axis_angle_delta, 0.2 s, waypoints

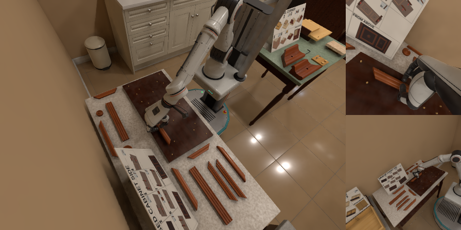R 661 122 39, -12 3 -99, 96 -23 -13, 0, tips 24 51 155, 26 80 157, 9 64 89, -14 60 80, -31 60 73. Base. Camera 907 449 873, -38 -35 -86, -76 64 7

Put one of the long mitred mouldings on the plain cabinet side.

position: 0.1 -0.1 -0.4; rotation: -0.08 0.16 -0.98 0.5; thumb: 0.2 0.8 -0.4; index: 0.1 -0.9 -0.5; middle: 0.0 0.0 0.0; ring: 0.0 0.0 0.0; little: 0.1 0.0 0.0
